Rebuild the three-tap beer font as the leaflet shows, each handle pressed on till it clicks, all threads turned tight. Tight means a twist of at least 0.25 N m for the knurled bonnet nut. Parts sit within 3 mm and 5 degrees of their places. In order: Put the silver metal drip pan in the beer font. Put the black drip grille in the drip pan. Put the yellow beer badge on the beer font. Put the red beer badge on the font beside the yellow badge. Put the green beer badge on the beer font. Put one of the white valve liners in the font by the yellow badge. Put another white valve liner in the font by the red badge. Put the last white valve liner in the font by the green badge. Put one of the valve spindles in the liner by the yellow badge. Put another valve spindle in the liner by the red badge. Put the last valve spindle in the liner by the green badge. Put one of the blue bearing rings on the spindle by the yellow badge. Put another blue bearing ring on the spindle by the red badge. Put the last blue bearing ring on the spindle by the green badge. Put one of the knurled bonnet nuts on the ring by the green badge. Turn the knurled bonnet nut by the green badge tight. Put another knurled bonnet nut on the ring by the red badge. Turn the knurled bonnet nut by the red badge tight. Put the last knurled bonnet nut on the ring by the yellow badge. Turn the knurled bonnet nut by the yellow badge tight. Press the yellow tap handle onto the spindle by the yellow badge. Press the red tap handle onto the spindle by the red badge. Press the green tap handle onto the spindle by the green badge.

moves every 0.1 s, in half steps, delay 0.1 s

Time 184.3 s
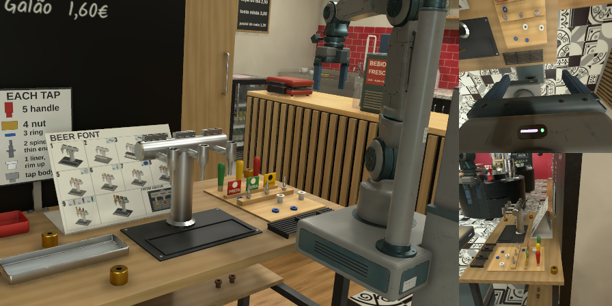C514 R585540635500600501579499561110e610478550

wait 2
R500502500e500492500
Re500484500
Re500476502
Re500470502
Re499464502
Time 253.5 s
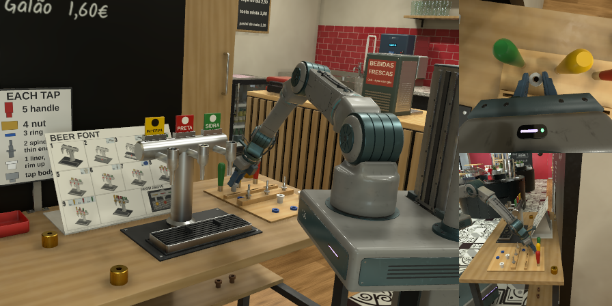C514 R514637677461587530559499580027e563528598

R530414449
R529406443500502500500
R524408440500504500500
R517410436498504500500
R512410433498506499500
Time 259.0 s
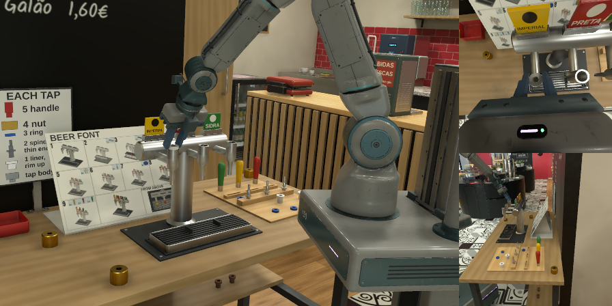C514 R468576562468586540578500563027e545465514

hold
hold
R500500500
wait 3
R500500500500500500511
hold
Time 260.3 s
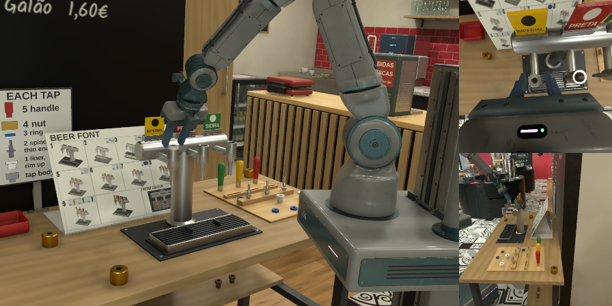C514 R468574563469586540578500562038e546464514

R557452562495500495506
R566462572492500494500
R569474576490500494500
R571486577490500492500
R571494579490498492500
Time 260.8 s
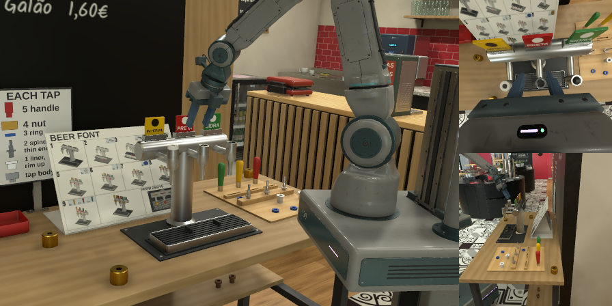C514 R485564581472590535578500562044e560460520

R571506579489498490500
R573514578489500490500
R571522577489500490500
R571526577489500490500
R570534575489500490500
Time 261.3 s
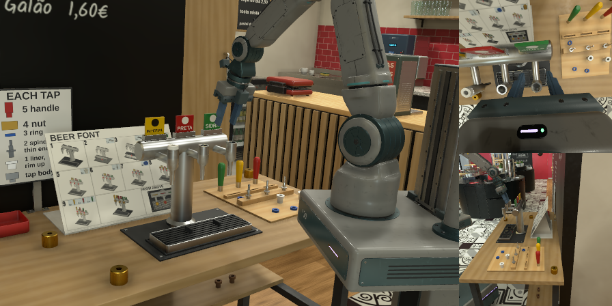C514 R505567601480595525578500563044e563461529

R570538573489500490500
R569542571489500490500
R568546572489500490500
R565552570489500490500
R563556569490500492500
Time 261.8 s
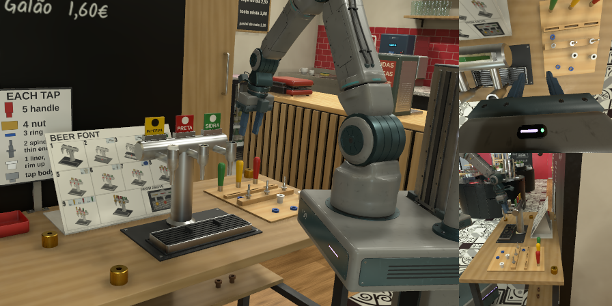C514 R524578621488598515578500563044e561468546

R562558565490500492500e505544577
R561562563490500492500
R559566562492500492500
R556570558492500492500
R553574555492500492500
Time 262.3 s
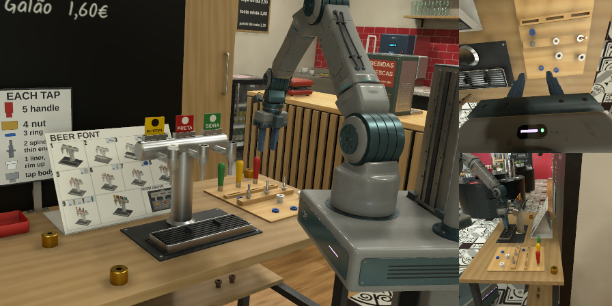C514 R540595637496600505578500563044e561480566

R552578553494500493500
R546584550497500495500
R540586544
R532588535500502500500
R523582525
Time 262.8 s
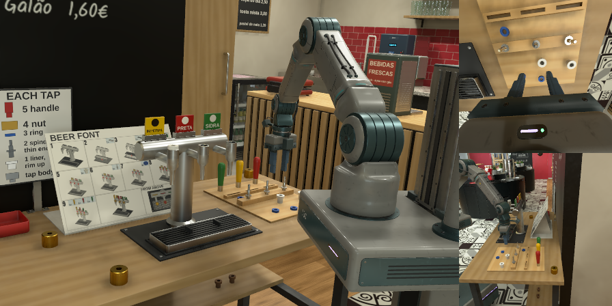C514 R553617650500600500578500563044e563499584

R514566515
R506546507
R500522500
R500506500
hold
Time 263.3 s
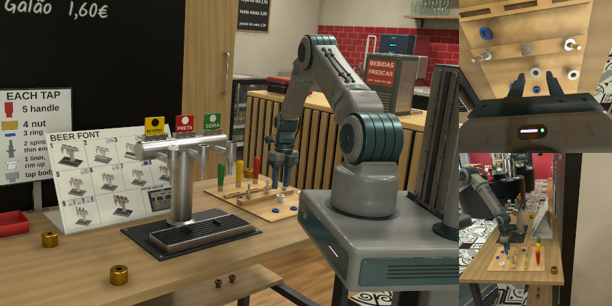C514 R556630653500600500578500562044e564510591

hold
hold
R501518496
R504538493
R505544495
R503534497502498500500
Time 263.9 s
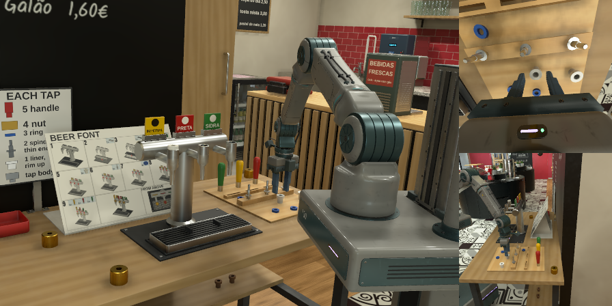C514 R556635652500600500578500562044e564512592

R501518498
R500506498500500500500
R500500500
hold
hold
R500498500500500500460
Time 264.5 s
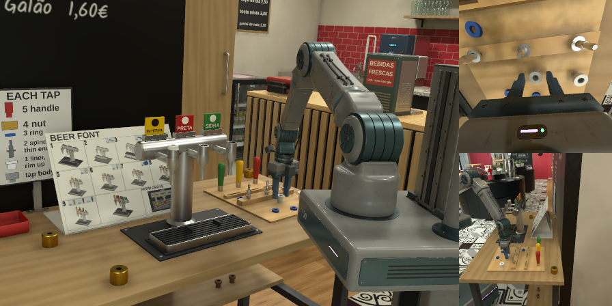C514 R556639652500600500578500563044e564515593

R500498500500500500460
R500500500500500500470
hold
hold
hold
R492476492
